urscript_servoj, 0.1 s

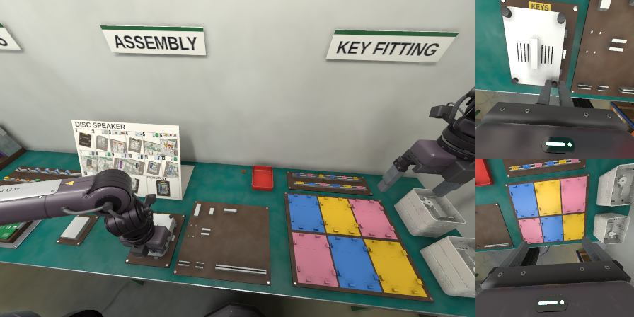R joints -11 132 17 113 -73 38 130, 413 -356 305, 0 0 -100, 0 -100 0, 110. L joints 101 75 -124 135 -71 -14 -32, 296 273 59, 0 0 -100, 2 -100 0, 16. Torso joints 734. Base. Camera 135 9 641, 70 8 -71, 11 -99 0
servoj([-0.1837, 2.3115, 0.2907, 1.9778, -1.2677, 0.6715, 2.2677]) # right
rq_move(0) # right
servoj([1.7699, 1.3070, -2.1713, 2.3609, -1.2396, -0.2508, -0.5557]) # left
rq_move(219) # left
set_torso([0.734])
set_base([0.000, 0.000, 0.0000])

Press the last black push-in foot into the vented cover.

servoj([-0.1847, 2.3114, 0.2907, 1.9778, -1.2673, 0.6711, 2.2679]) # right
rq_move(200) # left
set_base([0.000, 0.000, 0.0001])
